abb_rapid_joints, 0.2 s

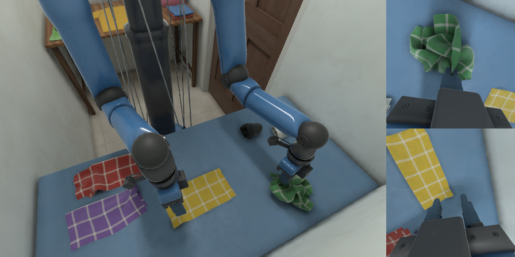R joints -16 12 103 4 -98 -69, 538 -69 895, 26 15 -95, 97 -9 24, 42. L joints 11 17 85 1 -93 1, 563 306 824, 15 1 -99, 21 -98 2, 2. Torso joints 692. Base. Camera 694 -95 1444, -57 22 -79, 33 94 2
T_ROB_R: MoveAbsJ [-15.7,12.2,102.6,4.5,-98.0,-69.2], vmax, fine, tool0;
T_ROB_R: g_MoveTo 42.4;
T_ROB_L: MoveAbsJ [11.1,16.7,84.6,1.1,-92.9,1.3], vmax, fine, tool0;
T_ROB_L: g_MoveTo 1.9;
Set_torso [691.8];
Set_base [0.0,0.0,0.0];

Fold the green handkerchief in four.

T_ROB_R: MoveAbsJ [-13.1,10.5,103.9,10.9,-95.3,-67.9], vmax, fine, tool0;
T_ROB_R: g_MoveTo 39.4;
T_ROB_L: MoveAbsJ [11.0,16.1,91.4,1.4,-96.2,-0.1], vmax, fine, tool0;
T_ROB_L: g_MoveTo 0.0;
Set_base [0.0,-0.1,0.0];
